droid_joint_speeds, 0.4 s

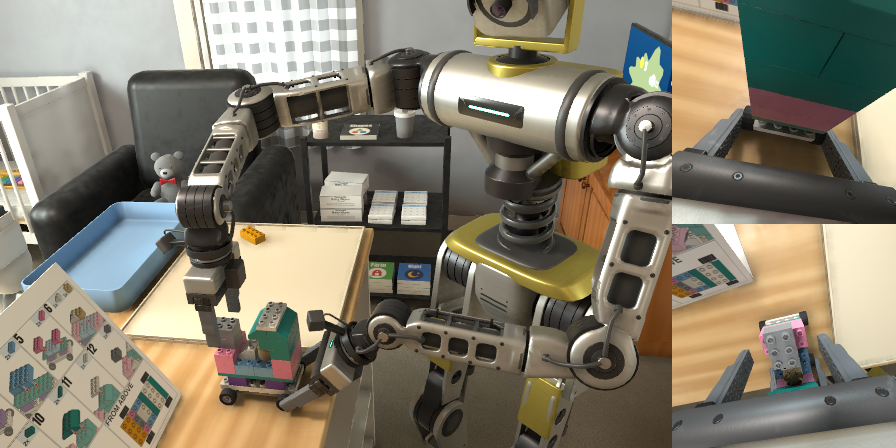R joints 82 36 -95 82 -95 80 96, 508 -191 138, 0 0 -100, -76 -65 0, 78. L joints 22 9 -60 88 13 -43 14, 437 -107 22, 51 -57 -64, -75 -66 0, 89. Torso joints 480. Base. Camera 787 502 686, -53 -71 -47, -78 62 -6

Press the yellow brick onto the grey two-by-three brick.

[0.08, 0.52, 0.03, 0.50, 0.03, 0.08, -0.34, 0.29, 0.00, 0.00, 0.00, 0.00, 0.00, 0.00, 0.00, 0.36, 0.000, 0.000, 0.000, 0.000]
